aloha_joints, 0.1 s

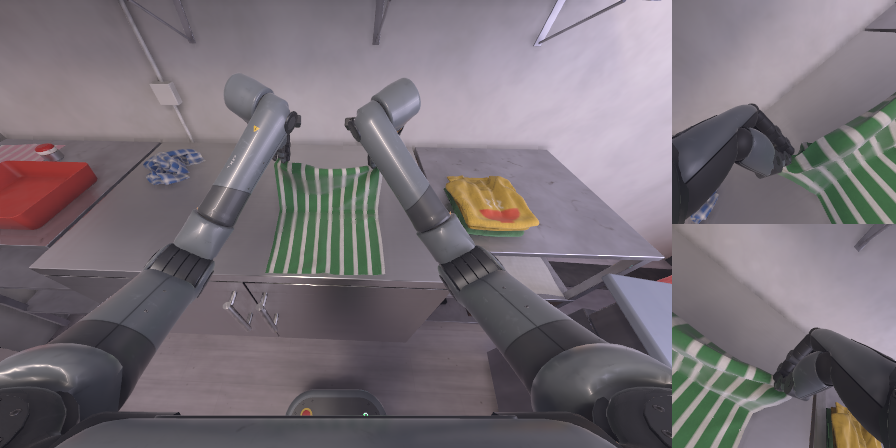R joints 50 14 -21 87 12 -96 36, 689 -106 189, 0 0 -100, 100 -6 0, 0, tips 16 39 124, 23 47 123, 6 51 125, -13 48 121. L joints 50 21 -18 88 21 -92 28, 701 150 195, 1 1 -100, -100 4 0, 0, tips 14 -42 122, 24 -51 125, 6 -55 124, -13 -48 121. Torso joints 671. Base. Head 0 49. Camera 128 0 554, 66 0 -75, 0 -100 0
[0.871, 0.362, -0.319, 1.529, 0.362, -1.612, 0.483, 0.00, 0.014, -0.042, 0.122, 0.024, -0.051, 0.125, 0.006, -0.055, 0.124, -0.013, -0.048, 0.121, 0.878, 0.247, -0.358, 1.523, 0.216, -1.673, 0.620, 0.00, 0.016, 0.039, 0.124, 0.023, 0.047, 0.123, 0.006, 0.051, 0.125, -0.013, 0.048, 0.121, 0.671, 0.000, 0.000, 0.000, 0.000, 0.849]

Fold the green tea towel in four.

[0.856, 0.362, -0.320, 1.545, 0.357, -1.613, 0.486, 0.00, 0.021, -0.072, 0.106, 0.022, -0.029, 0.114, 0.006, -0.046, 0.120, -0.013, -0.048, 0.121, 0.862, 0.247, -0.362, 1.538, 0.210, -1.674, 0.623, 0.00, 0.022, 0.075, 0.105, 0.022, 0.029, 0.114, 0.006, 0.039, 0.119, -0.012, 0.048, 0.121, 0.671, 0.000, 0.000, 0.000, -0.002, 0.849]
